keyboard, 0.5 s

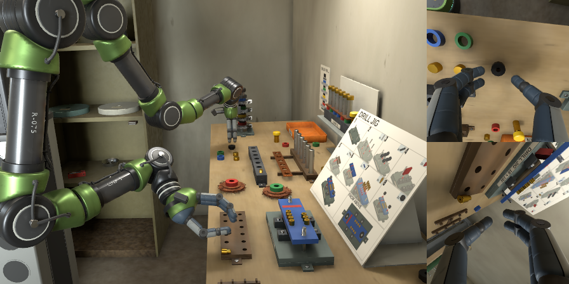R 14 444 822, 91 29 -30, 42 -57 70, 18, tips 0 -18 146, 12 17 147, -12 18 147. L 61 473 1645, 1 100 0, 0 0 100, 45, tips 0 32 145, 12 -31 147, -12 -31 147. Base. Camera 531, -1 29 96, 100 4 0

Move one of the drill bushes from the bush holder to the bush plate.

R> a4 f23 s4 k2 q11 l5 x1
